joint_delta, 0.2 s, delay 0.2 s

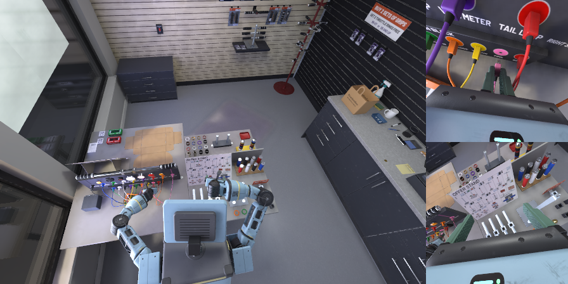R joints 141 39 -88 117 -99 102 -88, 478 -182 478, 63 -20 -75, -31 -95 -1, 108. L joints 105 44 -122 79 -130 30 -112, 651 348 53, 62 0 -79, 0 -100 0, 12. Torso joints 466. Base. Camera -3 -43 1642, 55 -12 -82, -17 -99 3

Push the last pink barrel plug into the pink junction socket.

L497495502492498498501488 B500500500
